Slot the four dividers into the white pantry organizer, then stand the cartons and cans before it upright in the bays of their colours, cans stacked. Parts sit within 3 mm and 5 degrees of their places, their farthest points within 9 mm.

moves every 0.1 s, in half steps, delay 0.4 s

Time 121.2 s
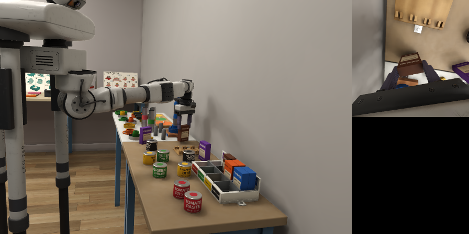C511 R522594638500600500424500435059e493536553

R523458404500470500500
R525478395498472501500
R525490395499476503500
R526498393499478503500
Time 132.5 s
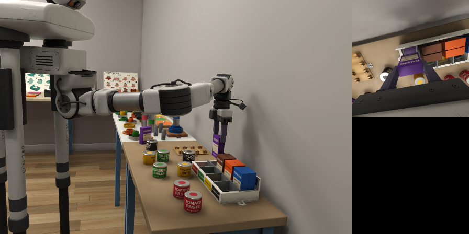C511 R555581537500600496528496404059e508531464

R500528500
R501538502
R504540499503500501500
R506536498506500501500
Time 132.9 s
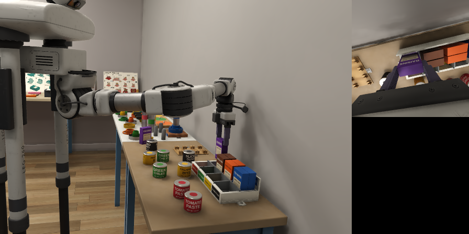C511 R558585538502600494528494404059e509532466

R504524495507500503500
R501514494
R501504497503502501500
hold
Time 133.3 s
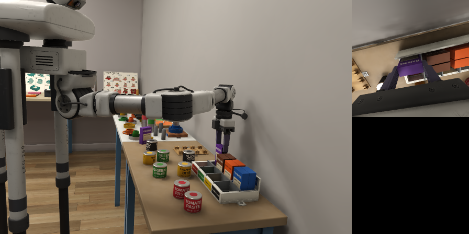C511 R558592538501600495528495404059e509536465

hold
R501500502500500500503
hold
hold
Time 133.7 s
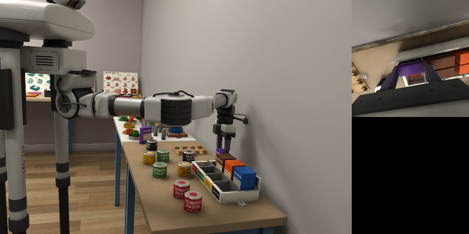C511 R559596537500600499528499404059e508539464

hold
hold
hold
hold
R499498498
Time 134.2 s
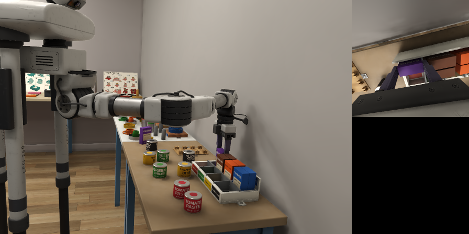C511 R559596537500600499527499404062e508539464

R499492498
R500482500
R499472503
R499462503500502500500
R493458504500506500511
R477466520500516500500
R460478541500522500500
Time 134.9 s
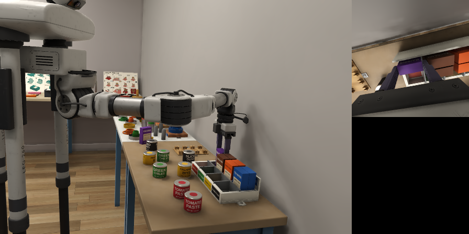C511 R559594537500600499527499404062e508538464

R441488560500522500500
R427494571501522502500
R420498576501520502500
R422500575500518500500
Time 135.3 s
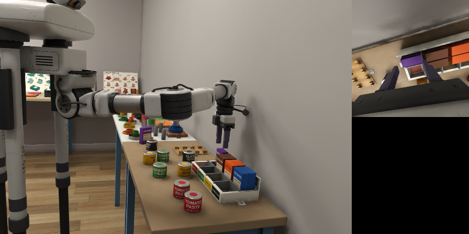C511 R557586539500600499522499402062e508534464

R422502575500520500500
R421502577500524500500
R421502577501524502500e510502560
R421502577501524502500e509504566
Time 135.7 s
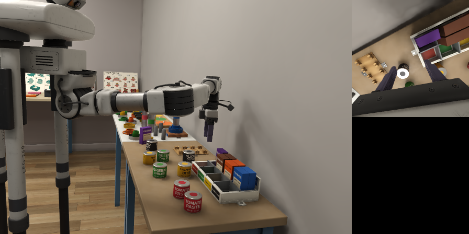C511 R542584554500600499505499400073e510532471

R420504576502524499500
R420502576502524499500
R422502575501526502500
R423502576501526502500
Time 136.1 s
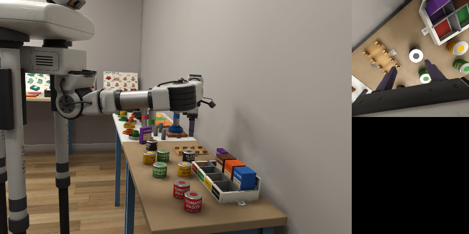C511 R526584570500600499489499401073e512531482

R421502577500524500500
R421502577500524500500
R421502577502524499500
R422502575502524499500
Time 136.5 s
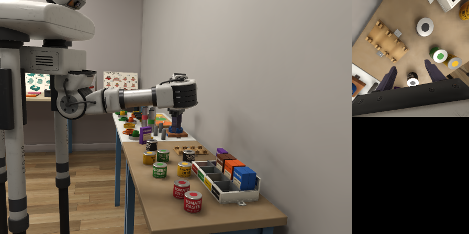C511 R509585587500600499471499404073e513530497

R422502575501524502500
R422502575501524502500
R425502572502522499500
R434502564502520499500
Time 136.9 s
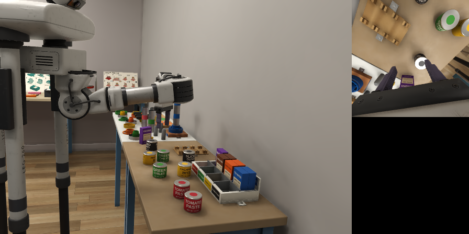C511 R492586604500600499454500411073e510529516

R451500546501514502500
R471500529501510502500
R487500513
hold
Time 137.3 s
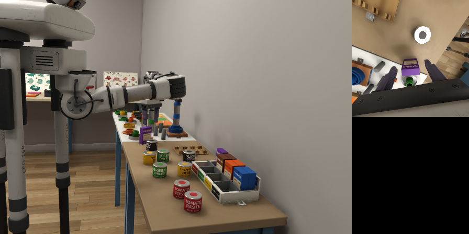C511 R476586620500600500439500421073e504528535

hold
hold
hold
R507506496500502500500
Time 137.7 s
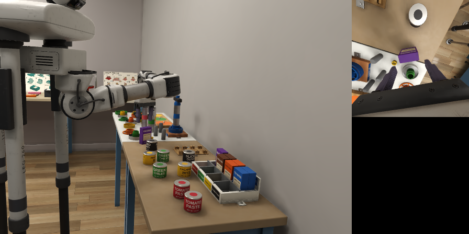C511 R468586627500600500433500426073e499528543

R512510492499506498500
R513518491499506498500
R510522493500504500500
R507528496
R503530498500502500500
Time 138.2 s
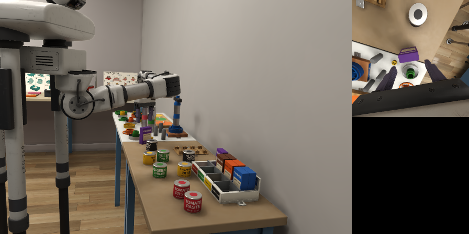C511 R469586627500600500432500426073e500528542

R500530500
R500530500500500500484
R500524500
R501512502
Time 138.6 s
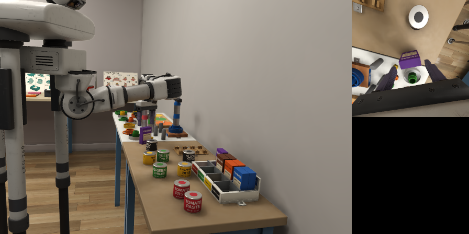C511 R471591625500600500430500429073e501530541

hold
R500500500
hold
hold
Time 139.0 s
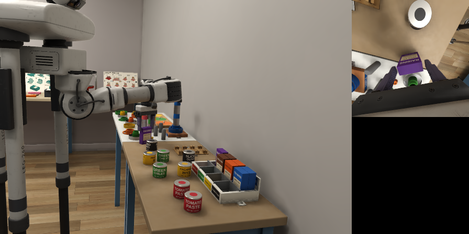C511 R471597625500600500430500429073e501533541

R500488500
R502474499500498500500
R508452490500488500500
R518436476500476500500
R537440454500470500500
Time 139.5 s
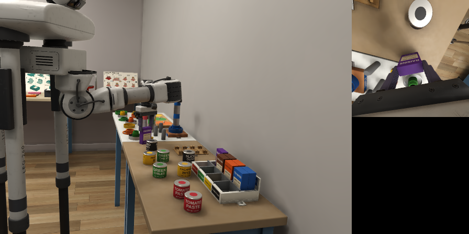C511 R471598625500600500430500429059e501533541

R554454436500470500500e532490429
R562472424500474500500e535498415
R565484420500476500500
R566492419498476501500
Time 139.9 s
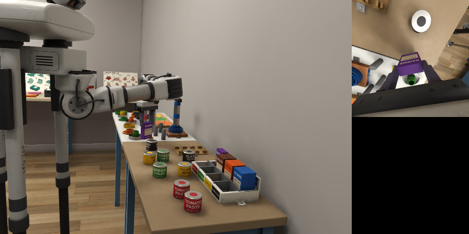C511 R473588623500600500436500423059e502529538

R569496419498476501500
R568500418500476500500
R566500419500476500500
R566498419500476500500
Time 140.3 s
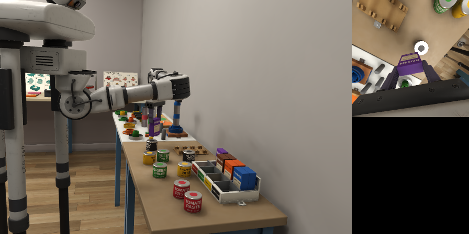C511 R485581607500600501453501412059e509527521

R567498420499476498500
R568498418499476498500
R568498418498476501500
R566498419498476501500
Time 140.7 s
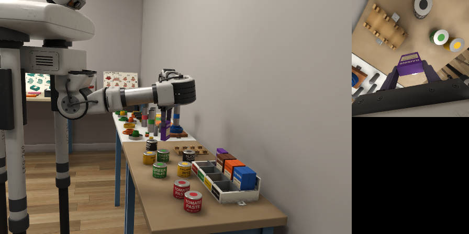C511 R500581590500600501470501405059e513528501

R566498419500474500500
R566498419500474500500
R566498419500476500500
R567498420500476500500
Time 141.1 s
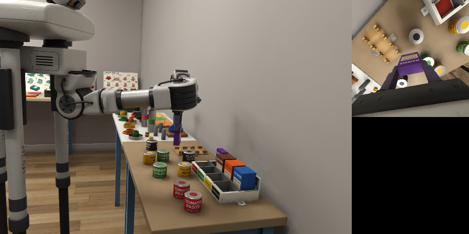C511 R514580572500600501488501401059e512530482

R567498420499476498500
R562498424499476498500
R555498434500480500500
R540498452498486501500
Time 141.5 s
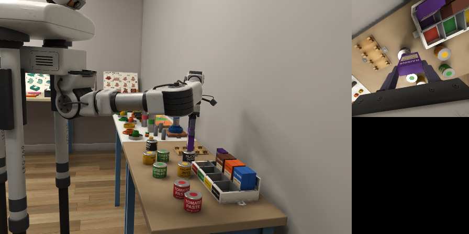C511 R528580554499600501507501400059e509532467

R525500469498490501500
R511500488
hold
hold
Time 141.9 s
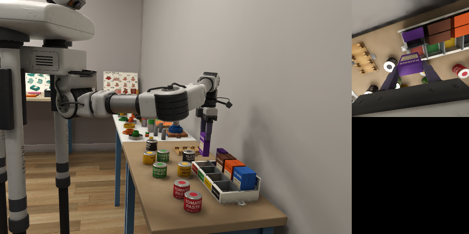C511 R541580538499600501524501403059e505534456

hold
hold
hold
R512500504498500497500
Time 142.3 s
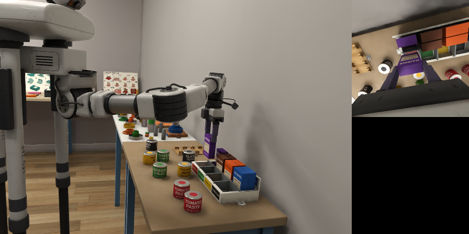C511 R545580534499600500528501404059e504534455

R524502508495500496500
R532504513492500498500
R532508513492500498500
R520514509
R508518502
R502522499499500498500
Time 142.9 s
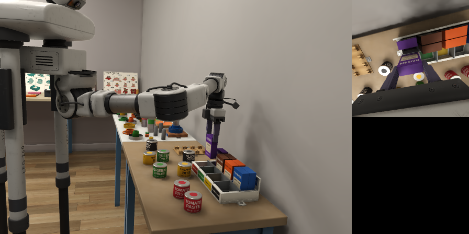C511 R547580535500600498528498404059e505533457

R500524500
R500532500
R499538498
R501540497503500501500
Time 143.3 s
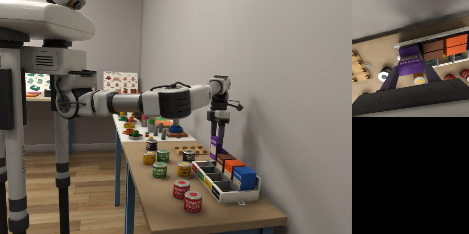C511 R552583536501600495528495404059e507533462

R501536497506500501500
R499526496507500503500
R499512496506500501500
R501504497
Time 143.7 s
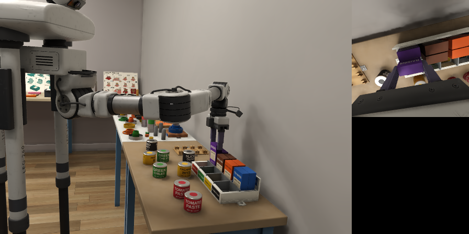C511 R552590536501600494528494404059e507536461

hold
hold
R500500500501500502503
hold
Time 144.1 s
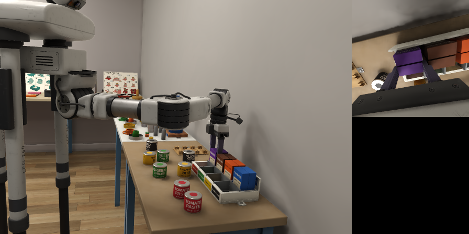C511 R552595535500600498528498404059e506540459

hold
R500500500
hold
hold
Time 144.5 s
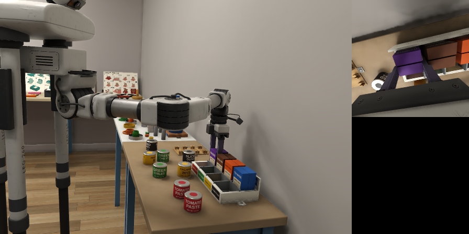C511 R552595535500600499528499404059e506541459

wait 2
R500498500
R500494500
R500484500
R500474500
R500464500e500492500
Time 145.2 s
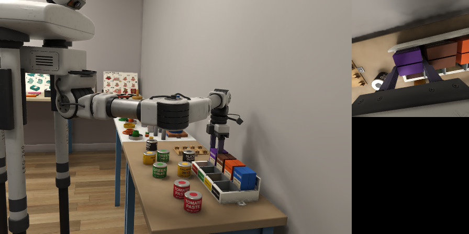C511 R552595535500600499528499404062e506541459

R497460502500500500506e499488503
R484474515
R467490531
R451504549
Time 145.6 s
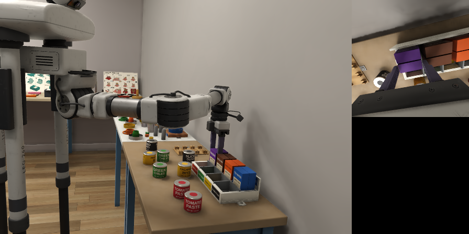C511 R552591535500600499528499404062e506539459

R437518560
R431526566503500501500
R431530566
R433528562
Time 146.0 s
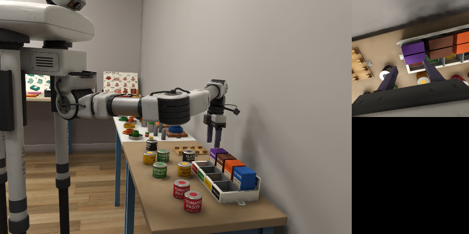C511 R547586540500600499528499404068e507537460

R442526554
R459518539
R475512524
R489506512
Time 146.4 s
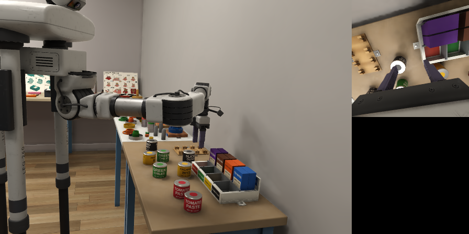C511 R533592554500600500528500404068e509539466

hold
hold
hold
hold
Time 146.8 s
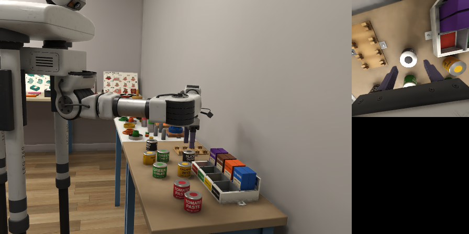C511 R525596562500600500528500404068e511541473

R505506504
R512514507
R509526506
R504532502
R501536502
R500534500500502500482
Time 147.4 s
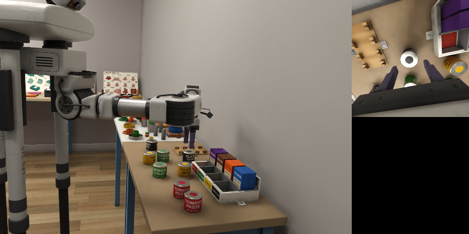C511 R525596562500600500528500404068e511541473

R500524500
R500512500
R500504500
hold
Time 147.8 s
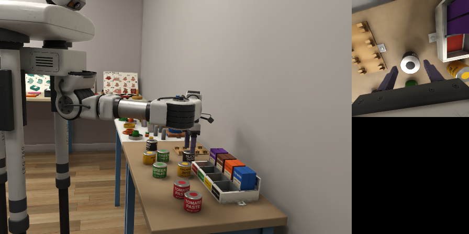C511 R526603563500600500528500404068e512544474

hold
R500488500
R501474497
R507456481e496484483
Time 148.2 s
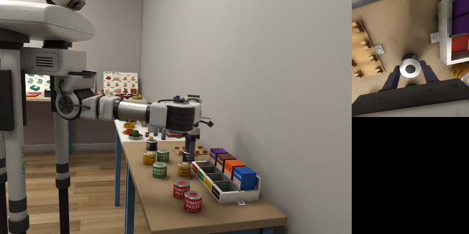C511 R526606563500600500527500404053e512546474

R512446459e493484464
R519452433
R524462413500498500500
R530472399
R531478397
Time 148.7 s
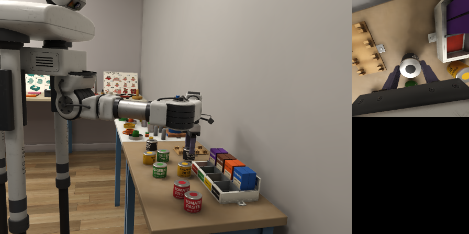C511 R527601561500600500527500404053e511543473

R531484397
R529484398
R529484398
R531484397
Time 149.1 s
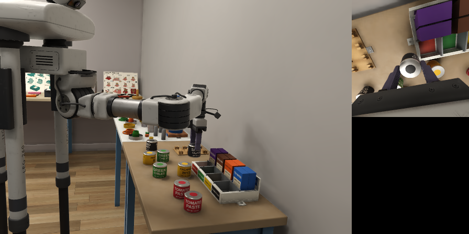C511 R532592544500600500528500404053e506540458

R529484395
R529486395
R531486397
R530488399
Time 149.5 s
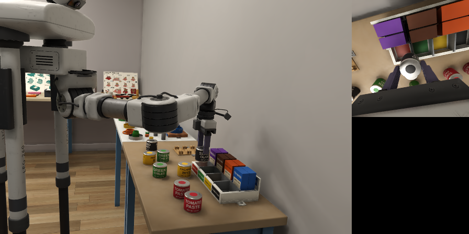C511 R538589522500600501528501404053e497539442

R528492403
R525498414e472506475
R517506439
R510512465
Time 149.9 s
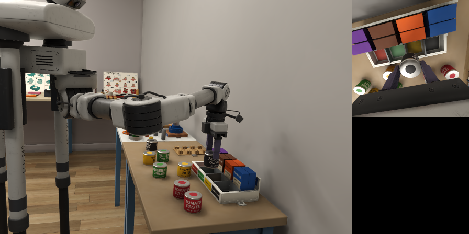C511 R544586499499600501528501404053e487538431

hold
R501502497
hold
hold
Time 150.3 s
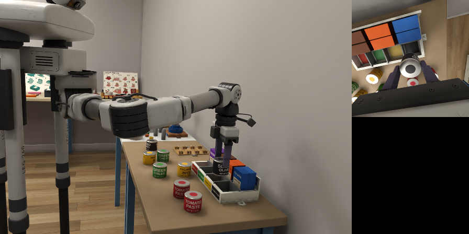C511 R549585481499600500528501404053e480539425

hold
R507504503499500503500
R514512507499500506500
R522520507498500508500
R523526506497500509500
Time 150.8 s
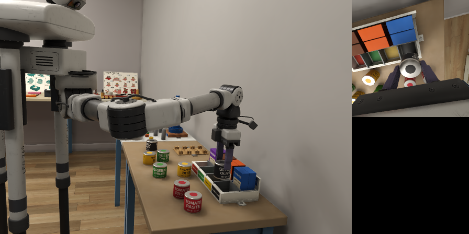C511 R550587479499600500528500404053e480539424

R516528506497500507500
R510528505498500504500
R508524502
R508520502
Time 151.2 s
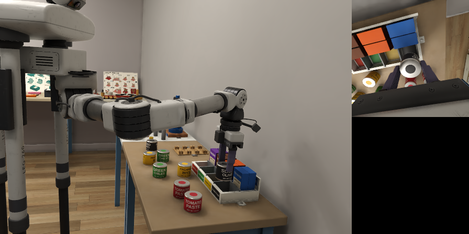C511 R552589480496600499528501404053e483540427

R507516503
R504514502502500499500
R498518501503500493500
R496526498502500489500
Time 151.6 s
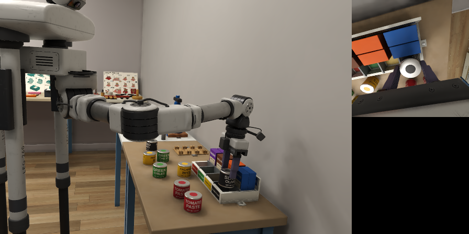C511 R555595481492600498528500404053e487542431

R496526498502500489500
R496522498503500493500
R497514499
R500508500
